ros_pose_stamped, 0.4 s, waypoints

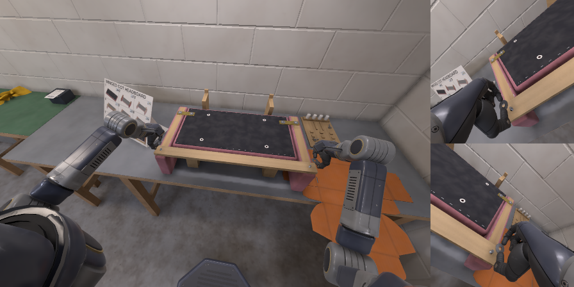R 548 -327 210, 0 0 -100, 100 -1 0, 8, tips 18 30 107, 18 62 109, 7 44 65, -10 42 58, -21 41 52. L 540 336 208, -1 0 -100, -100 0 1, 9, tips 18 -30 107, 18 -63 109, 7 -45 64, -10 -41 58, -22 -41 52. Base. Camera 112 13 739, 66 10 -75, 16 -99 0
right_pose: {position: {x: 0.5478, y: -0.3272, z: 0.2104}, orientation: {x: -0.709, y: -0.705, z: 0.002, w: 0.001}}
right_gripper: {position: 0.0084}
right_thumb: {thumb_x: 0.0178, thumb_y: 0.0297, thumb_z: 0.1073}
right_index: {index_x: 0.0184, index_y: 0.0618, index_z: 0.1086}
right_middle: {middle_x: 0.0066, middle_y: 0.0444, middle_z: 0.0647}
right_ring: {ring_x: -0.0097, ring_y: 0.0418, ring_z: 0.0576}
right_little: {little_x: -0.0212, little_y: 0.0408, little_z: 0.0522}
left_pose: {position: {x: 0.5404, y: 0.3356, z: 0.2079}, orientation: {x: 0.708, y: -0.706, z: -0.003, w: 0.003}}
left_gripper: {position: 0.0087}
left_thumb: {thumb_x: 0.0178, thumb_y: -0.0300, thumb_z: 0.1066}
left_index: {index_x: 0.0182, index_y: -0.0626, index_z: 0.1085}
left_middle: {middle_x: 0.0066, middle_y: -0.0448, middle_z: 0.0643}
left_ring: {ring_x: -0.0103, ring_y: -0.0413, ring_z: 0.0576}
left_little: {little_x: -0.0217, little_y: -0.0411, little_z: 0.0522}
base: {forward: 0.0000, left: 0.0000, turn_left: 0.000}

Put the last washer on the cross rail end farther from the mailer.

right_pose: {position: {x: 0.5480, y: -0.3280, z: 0.1798}, orientation: {x: -0.709, y: -0.705, z: 0.001, w: -0.001}}
right_gripper: {position: 0.0000}
right_thumb: {thumb_x: 0.0182, thumb_y: 0.0335, thumb_z: 0.1050}
right_index: {index_x: 0.0192, index_y: 0.0567, index_z: 0.1062}
right_middle: {middle_x: 0.0067, middle_y: 0.0444, middle_z: 0.0647}
right_ring: {ring_x: -0.0098, ring_y: 0.0420, ring_z: 0.0574}
right_little: {little_x: -0.0208, little_y: 0.0403, little_z: 0.0528}
left_pose: {position: {x: 0.5391, y: 0.3371, z: 0.1773}, orientation: {x: 0.711, y: -0.703, z: -0.002, w: 0.002}}
left_gripper: {position: 0.0000}
left_thumb: {thumb_x: 0.0174, thumb_y: -0.0325, thumb_z: 0.1052}
left_index: {index_x: 0.0189, index_y: -0.0578, index_z: 0.1064}
left_middle: {middle_x: 0.0066, middle_y: -0.0449, middle_z: 0.0644}
left_ring: {ring_x: -0.0105, ring_y: -0.0415, ring_z: 0.0575}
left_little: {little_x: -0.0210, little_y: -0.0403, little_z: 0.0527}
base: {forward: 0.0001, left: -0.0001, turn_left: 0.000}
